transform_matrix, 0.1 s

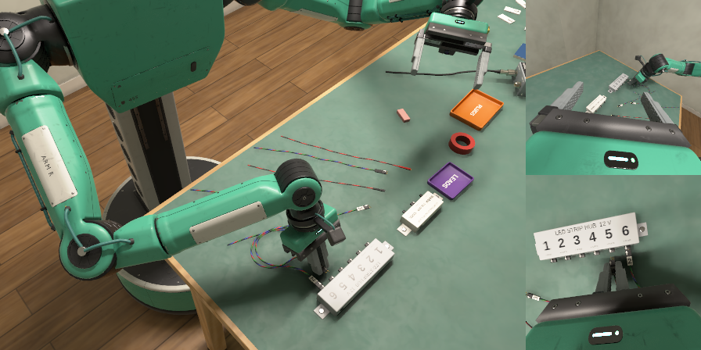R 629 70 21, 37 6 -93, 16 -99 0, 9. L 536 426 275, 58 -74 -34, -77 -63 5, 110. Camera 913 -260 840, -51 35 -78, 56 83 0
right matrix: 0.917 0.155 0.368 0.629 0.144 -0.988 0.059 0.070 0.373 -0.001 -0.928 0.021; gripper: 0.009
left matrix: 0.256 -0.774 0.579 0.536 -0.233 -0.631 -0.740 0.426 0.938 0.055 -0.342 0.275; gripper: 0.110

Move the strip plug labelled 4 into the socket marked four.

right matrix: 0.917 0.155 0.367 0.626 0.144 -0.988 0.058 0.084 0.372 0.000 -0.928 0.021; gripper: 0.000
left matrix: 0.256 -0.773 0.580 0.537 -0.233 -0.632 -0.739 0.426 0.938 0.054 -0.342 0.275
